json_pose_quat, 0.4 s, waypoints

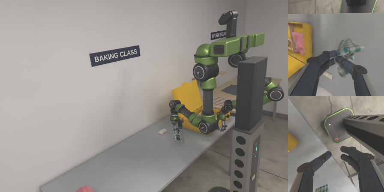R 171 -172 139, -9 25 -96, -94 31 17, 22, tips 0 -20 145, 12 20 146, -12 19 147. L 390 129 211, 1 -43 -90, -7 90 -43, 0, tips 0 6 146, 12 -6 148, -12 -6 147. Base. Camera -563 1288 1040, 72 -61 -32, -67 -74 -10
{"right": {"position": [0.171, -0.172, 0.139], "rotation": [0.036, -0.575, 0.807, 0.128], "gripper": 0.022, "thumb": [0.000, -0.020, 0.145], "index": [0.012, 0.020, 0.146], "middle": [-0.012, 0.019, 0.147]}, "left": {"position": [0.390, 0.129, 0.211], "rotation": [0.003, 0.033, -0.975, 0.222], "gripper": 0.000, "thumb": [0.000, 0.006, 0.146], "index": [0.012, -0.006, 0.148], "middle": [-0.012, -0.006, 0.147]}, "base": [0.000, 0.000, 0.000]}

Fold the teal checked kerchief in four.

{"right": {"rotation": [0.036, -0.575, 0.807, 0.129], "index": [0.012, 0.020, 0.147]}, "left": {"position": [0.394, 0.132, 0.215], "rotation": [0.004, 0.032, -0.974, 0.222], "thumb": [0.000, -0.018, 0.131], "index": [0.012, 0.015, 0.136], "middle": [-0.012, 0.013, 0.137]}}
